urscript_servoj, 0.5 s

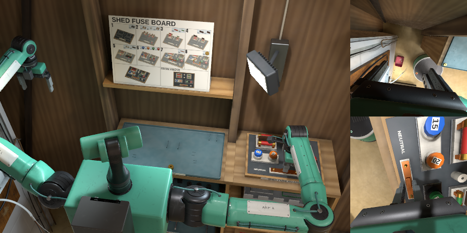R joints 70 94 -66 103 -87 93 100, 437 -606 61, 0 3 -100, 100 -2 0, 19. L joints 152 62 -126 90 116 -111 23, 499 476 342, 0 0 -100, 0 -100 0, 110. Torso joints 500. Base. Camera -673 -312 1387, 71 12 -69, 15 -99 -2
servoj([1.2148, 1.6350, -1.1548, 1.7907, -1.5120, 1.6174, 1.7506]) # right
rq_move(210) # right
servoj([2.6473, 1.0875, -2.1941, 1.5642, 2.0221, -1.9372, 0.4097]) # left
rq_move(0) # left
set_torso([0.500])
set_base([0.000, 0.000, 0.0000])

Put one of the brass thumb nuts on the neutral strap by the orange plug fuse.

servoj([1.2434, 1.5544, -1.0626, 2.0241, -1.4765, 1.7260, 1.6567]) # right
rq_move(173) # right
set_base([0.000, 0.000, 0.0001])
